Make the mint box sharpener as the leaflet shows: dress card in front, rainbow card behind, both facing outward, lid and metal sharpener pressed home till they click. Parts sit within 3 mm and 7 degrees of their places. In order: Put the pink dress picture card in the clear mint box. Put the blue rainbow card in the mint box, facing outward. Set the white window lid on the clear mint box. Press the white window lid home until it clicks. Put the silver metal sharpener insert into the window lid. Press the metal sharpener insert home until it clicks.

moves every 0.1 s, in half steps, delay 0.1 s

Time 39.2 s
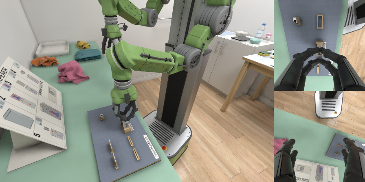C537 R474572419500600500570500428126t518426647i518574647m482574647r482426647e518536475 L492607343500600500592500540000t518506647i518494647m482495647r482507647e556561384

L504510502t500497498i500504497m500505497r500494497
L504514502t500499499i500501499m500502499r500497499
L504516502
L504516502i500502500
hold
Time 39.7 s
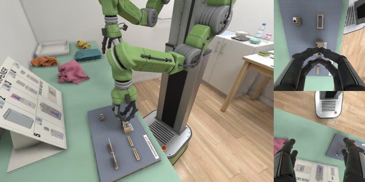C537 R474572419500600500570500428126t518426647i518574647m482574647r482426647e518536475 L492608344499600500592501540000t518506646i518493646m482495647r482507646e556561384

L506518502
Lt500498500
hold
hold
L504512502m500503499
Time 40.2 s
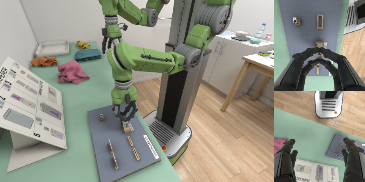C537 R474572419500600500570500428126t518426647i518574647m482574647r482426647e518536475 L492608344499600500592501540000t518506646i518493647m482495647r482507646e556561384

L502506500
L500494500
L498482502
L479476510
L458478519m500503499
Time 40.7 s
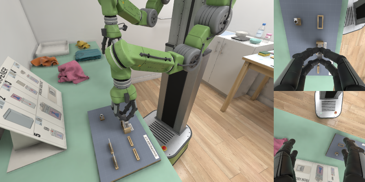C537 R473572418500600500570500428126t518426647i518574647m482574647r482426647e518536475 L491605344500600501592500540000t518506647i518493647m482494647r482508647e555560383

L434490527t500502499i500500499m500499499r500500499
L417504534t500507500i500494500m500493500r500506500
L413522533t500511500i500490500m500488500r500510500
L419540530i500490500
L438550523
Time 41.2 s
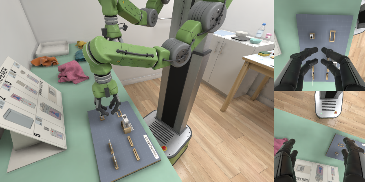C537 R473572419500600500570500428126t518426647i518574647m482574647r482426647e518536475 L470609352501600501592498540014t518516647i518485647m482485647r482515647e540553382

L463552515
L485544509
L498532504
L502516500
hold
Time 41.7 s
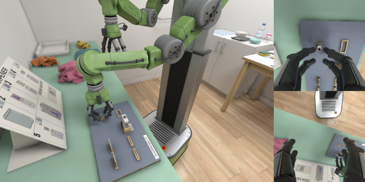C537 R474572419500600500570500428126t518426647i518574647m482574647r482426647e519536476 L465619354501600501592499540019t518518647i518482647m482482647r482518647e536551382

hold
hold
L502508500
L502516500
L504518500
L502512500
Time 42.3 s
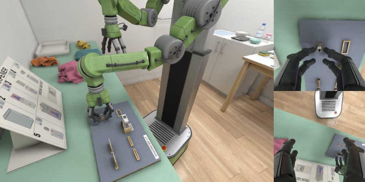C537 R473572419500600500570500428126t518426647i518574647m482574647r482426647e519536475 L465621354500600501592499540019t518518647i518482647m482482647r482518647e536551382

L502506500
hold
hold
Lt500497500i500503500m500504500r500496500
Lt500494500i500505500m500506500r500494500
Li500505500r500494500
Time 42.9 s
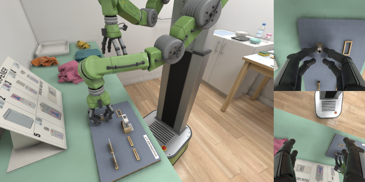C537 R473572419500600500570500428126t518426647i518574647m482574647r482426647e519536475 L465623354500600501592500540015t518515647i518484647m482485647r482515647e536551382

Lt500494500i500505500m500506500r500494500
Lt500494500i500505500m500506500r500494500
Lt500499500i500501500m500506500r500494500
Lm500506499r500494499
Lt500494497i500508497m500506497r500494497
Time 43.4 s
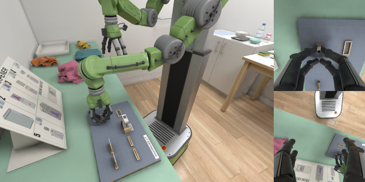C537 R473572419500600500570500428126t518426647i518574647m482574647r482426647e519536475 L465623354500600501592500540008t518511648i518487647m482493647r482507647e536551382

Lt500489495i500514494m500511494r500489494
Lt500486493i500519491m500515491r500484491
Lt500487494r500485492
Li500518492m500514493
Lt500488495
